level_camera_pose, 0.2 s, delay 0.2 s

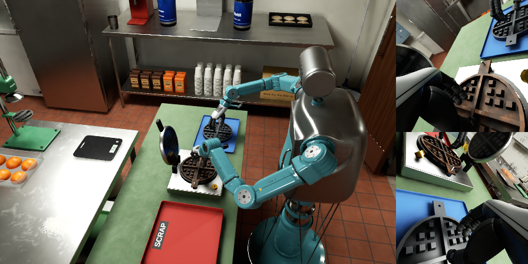R 97 1150 1430, 0 100 -1, -84 0 -54, 36, tips 15 21 124, 22 72 125, 4 72 125. L -7 1114 1099, 0 100 0, 62 0 -79, 36, tips 15 -22 124, 21 -72 126, 4 -72 126. Base. Camera 1221, -1 64 77, 100 2 0
R524787607500600499416500446036t500500500i500500500m500500500 L498778525500600500562500421036t500500500i500500500m500500500 B500500500

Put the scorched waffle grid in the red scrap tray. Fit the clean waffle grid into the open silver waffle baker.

R524790611500600499416500446036m500501500 L497779528500600501557500418036t500501500
